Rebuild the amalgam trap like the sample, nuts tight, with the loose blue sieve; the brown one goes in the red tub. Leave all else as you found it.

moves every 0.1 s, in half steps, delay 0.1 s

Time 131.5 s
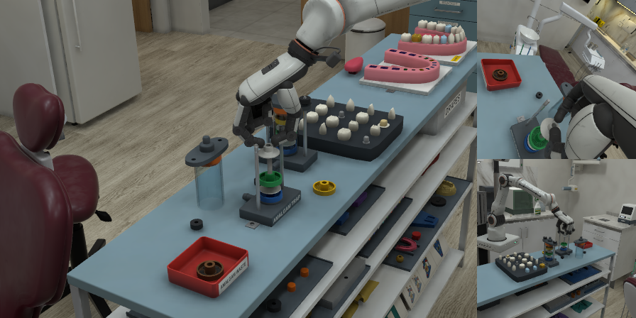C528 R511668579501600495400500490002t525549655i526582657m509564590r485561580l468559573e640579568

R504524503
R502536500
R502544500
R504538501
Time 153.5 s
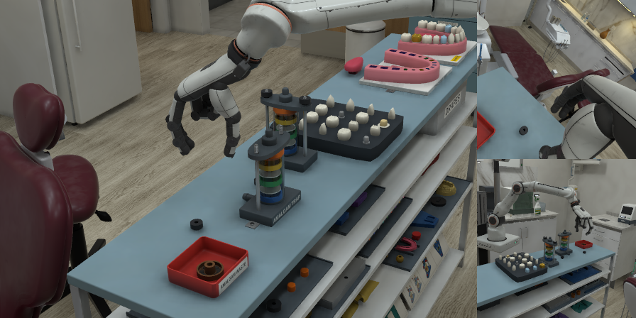C528 R479660564501600501406501534069t521521677i534611678m509612678r486557593l470556584e616591560

R470590488
R491598496499498504500
R502600500
R504592501
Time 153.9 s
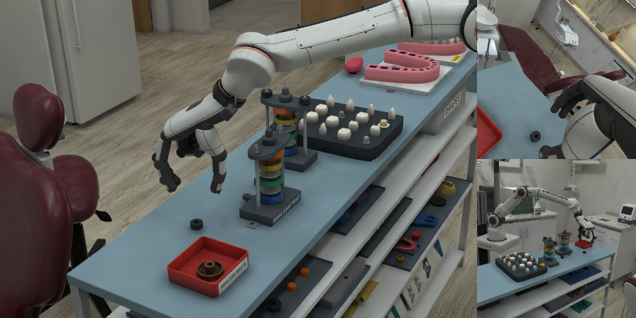C528 R473682562501600501404501529069t521521677i534611678m509612678r486557593l470556584e607599559

R504576501
R504554503
R504524503
R502506500
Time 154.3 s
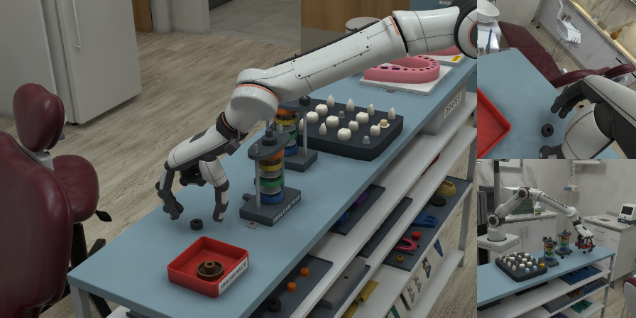C528 R473695562501600501404501529069t521521677i534611678m509612678r486557593l470556584e605601559

hold
R502498500
R502500500
R502510500
R500520500
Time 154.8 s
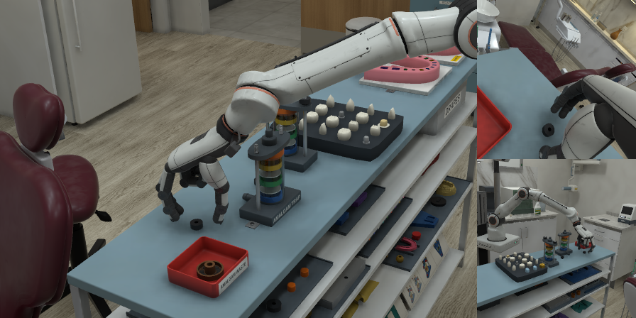C528 R473695562500600501404500530069t521521677i534611678m509612678r486557593l470556584e605601559

R500520500
R502514500
R504506503
R504502503
